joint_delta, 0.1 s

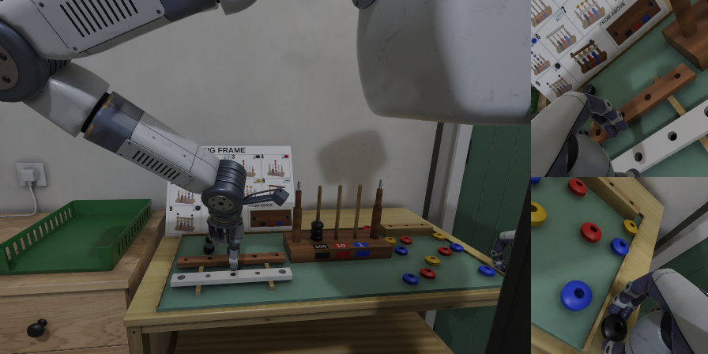R joints -3 76 -64 106 -30 -31 109, 300 -398 17, 0 -1 -100, 100 1 0, 28, tips 15 24 125, 24 66 126, 6 69 125, -10 40 66, -21 39 59. L joints 31 71 -95 123 -13 -53 100, 328 287 77, 0 0 -100, -100 0 0, 46, tips 15 -16 124, 24 -77 125, 7 -77 125, -10 -40 66, -22 -39 60. Torso joints 877. Base. Camera -254 295 411, 96 -13 -25, -13 -99 2

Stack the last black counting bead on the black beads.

R500500500500500500500485t501509497i499496498m500497498r500500498l500500498 L500500500500500500500501t500500500i500499500m500500500r500500500l500500500 B500500500
